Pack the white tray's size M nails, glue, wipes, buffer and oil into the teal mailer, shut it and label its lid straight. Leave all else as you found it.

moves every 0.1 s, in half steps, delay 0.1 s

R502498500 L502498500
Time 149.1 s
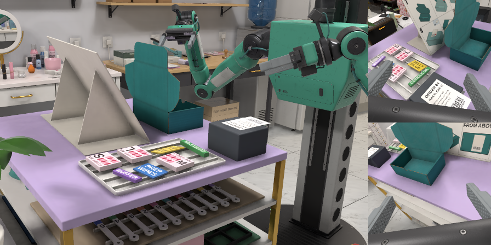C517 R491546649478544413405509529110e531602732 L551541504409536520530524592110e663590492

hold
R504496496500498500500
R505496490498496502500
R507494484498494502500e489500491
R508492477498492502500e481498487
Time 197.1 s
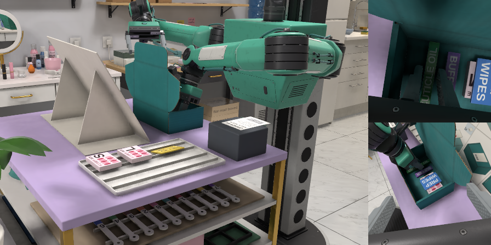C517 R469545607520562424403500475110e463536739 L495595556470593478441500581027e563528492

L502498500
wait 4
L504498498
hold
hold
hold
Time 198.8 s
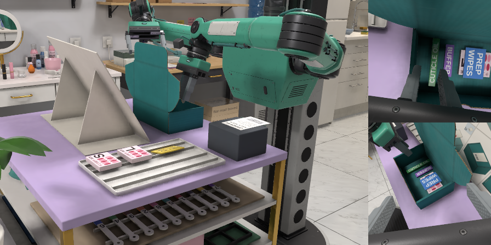C517 R469545607520561424403500475110e463536739 L504574554472595484452501588027e574517488

L557498436505560482540
L536498422505568488540
L515500413502572494529
L501502406500574498500
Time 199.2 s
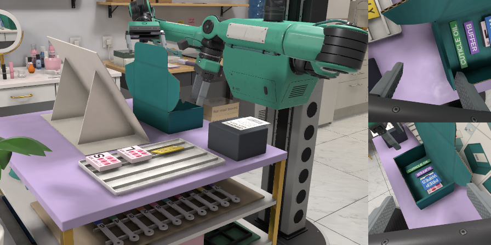C517 R469545607520562424403500475110e463536739 L512573539477597500497499600090e595525479

L487502401498576502500e559528486
L476506398498576502500
L460512395498574500500
L448518394500570500500
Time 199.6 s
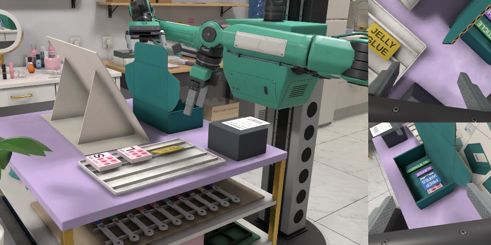C517 R470544607520562424403500475110e463536739 L507575517479597512549500587090e604531477

L443518403500560500500
L448516420498548502500
L460512445498534502500
L475508464498522502500
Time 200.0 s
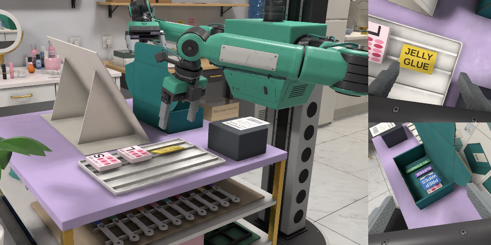C517 R469545607520562424403500475110e463536739 L496579500485597519577499564090e596536478

L487502483
L498498494498504500500
L502498500
hold
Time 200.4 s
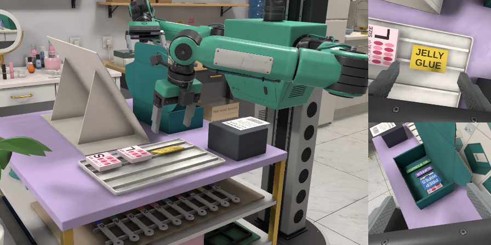C517 R469545607520562424403500475110e463536739 L494579498486597519580500560090e594536478

hold
hold
L502498502
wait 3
L493520512
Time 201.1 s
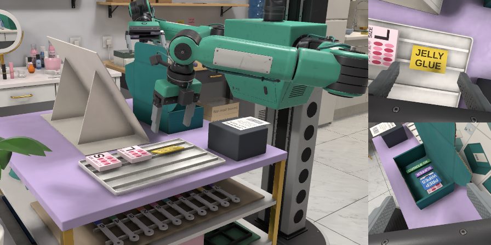C517 R469545607520562424403500475110e463536739 L494579498486597519580500560090e594536478

L487542519
L486556521500498500500e486516503
L491554517e486516503
L495548512
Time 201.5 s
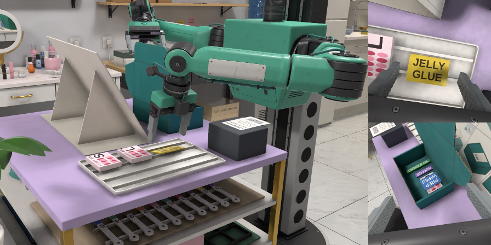C517 R469545607520562424403500475110e463536739 L491590502486597519579500561090e591539479

L500540504
L502522500
hold
hold
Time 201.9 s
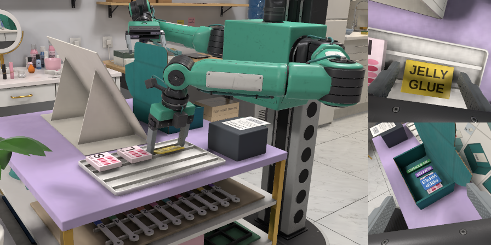C517 R469545607520562424403500475110e463536739 L491595502485597519579500561090e591542479

L502500500500500500460
L502500500500500500460
L502498500500500500460
L502498500500500502490
L502494500500500502490
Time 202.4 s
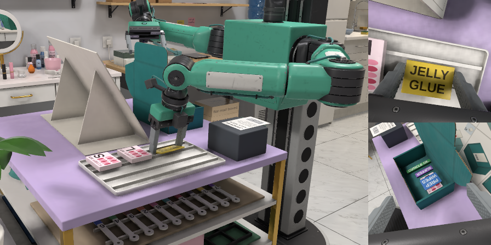C517 R469545607520562424403500475110e463537739 L491596502485597519579500561074e591542479

L504476500500500500490
L504456500
L502448502
L502452502
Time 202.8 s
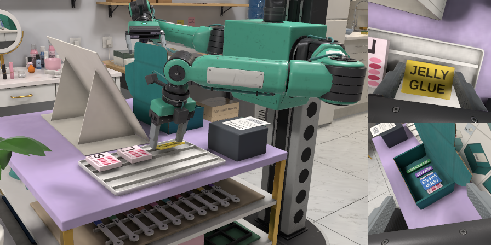C517 R469545607520562424403500475110e463537739 L491590502485597519579500561074e591539479

L502472500
hold
L502498500
hold
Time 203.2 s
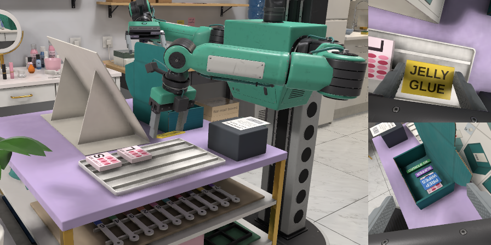C517 R469545607520562424403500475110e463537739 L491585502485597519579500561074e591538479

L502494502
L506480504500498500500
L512466507500492502500
L525468520502478504500
L541476537502462506500
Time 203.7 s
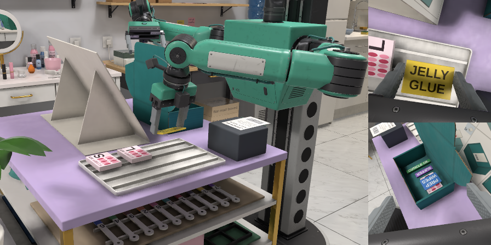C517 R469545607520562424403500475110e463537739 L492581503484597518576501564074e594536479

L556480560501448510500
L562480583503436512500e559482492
L558480605503428512500
L545478618503426512500
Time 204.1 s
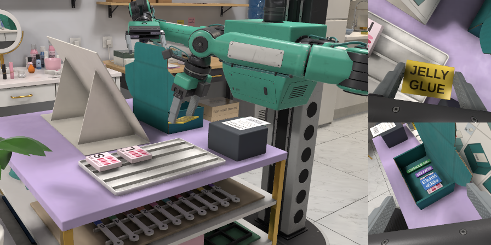C517 R470544607520562424403500475110e463536739 L503577517471595510544504589074e605532477

L519482626503426512500
L492484630505428512500
L466488630505430512500e354454545
L449490625503434510500e335456564
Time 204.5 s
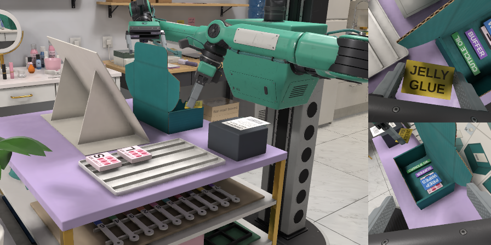C517 R469545607520562424403500475110e463536739 L505573544461592493493504600074e586524482

L429494615503440510500e331462586
L420498604503448510500
L424502585501458508500
L435512563502466506500
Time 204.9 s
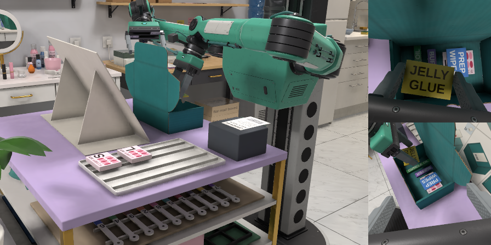C517 R469545607520562424403500475110e463536739 L490573567462590478453502588074e554518501

L451534536502478506500
L467556516502488504500
L482568501
L490566493
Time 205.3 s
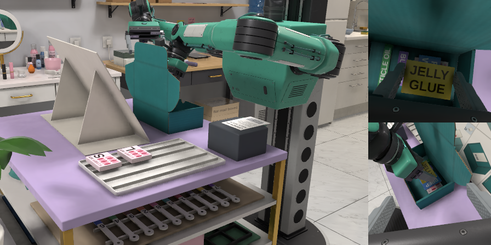C517 R469545607520562424403500475110e463536738 L480581574463589473441500581074e545524508

L496552494e494528500
L500538498e496518500
L504520500
L504506500500500500511
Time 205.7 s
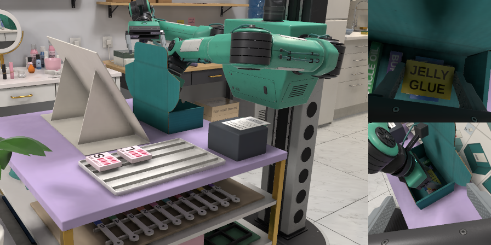C517 R469545607520562424403500475110e463536739 L479592573463589473441500581074e544528508

hold
hold
hold
hold
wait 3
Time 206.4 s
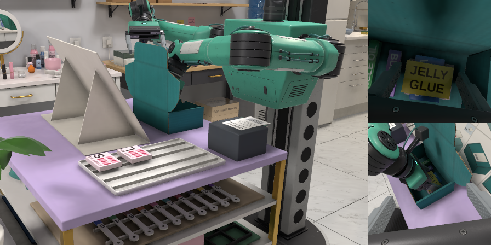C517 R469545607520562424403500475110e463536739 L479592573463589473441500581085e544528508

L504498498
hold
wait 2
R500498496504498502460 L502478500
R499498492508496505460 L504454500
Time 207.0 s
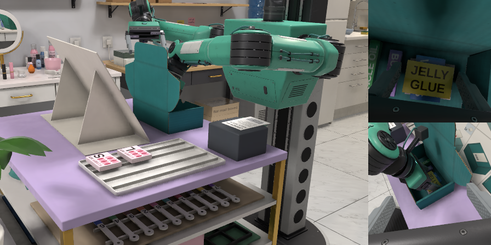C517 R469545607520562424403500475110e463536738 L479592573463589473441500581085e544528508

R497498486514494507460 L512428505
R495496484518494507460 L519416507500500500460
R494496479519492509467 L522414504500508498460
R490496477523490512500 L522422496498518494460
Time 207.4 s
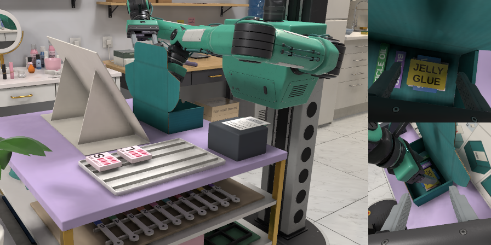C517 R468544604520570431404499471038e457532729 L481577574463589473442500581068e547519507

R488496473527488514500 L530424480497534490479
R486494471529486514500 L539424465497548484500
R486494471531486516500 L552426452497560480500
R486494471531486516500 L562432442497566480500
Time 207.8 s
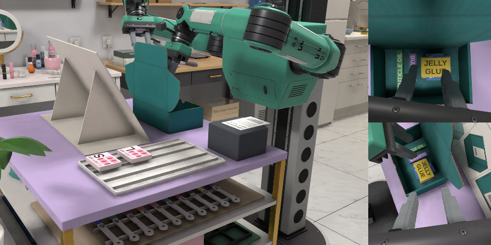C517 R465544599519584448408497461036e450526713 L488561569465592482466506594036e558514499

R486494471531486516500e480456416 L565442437496568480500
R486494473531486514500 L561454434496568478500
R484492473529486514500 L549462431496568478500
R484494473529488514500 L535468430496568478500
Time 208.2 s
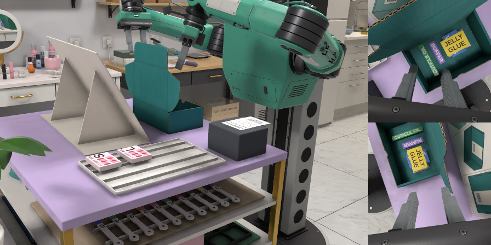C517 R461543593513595470413497451036e446517696 L500550556473596496516509598036e575515489

R486492475527488514500 L513472431496568478500
R487492481523490514500 L495476433496566478500
R489494485519492511500 L476478442496562480500e485494509
R491496487515492509500 L464478451495554482500e479470518
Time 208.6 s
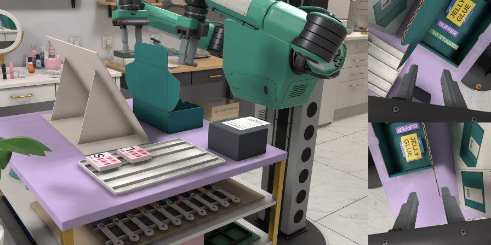C517 R458542588506599489417499444036e446511683 L501544541488599503561505579036e577517487

R495496492512494507500 L466482465497540488500e482458521
R496494494508496505500 L476488478497526492500e489464517
L489492489498514496500e493480512
hold
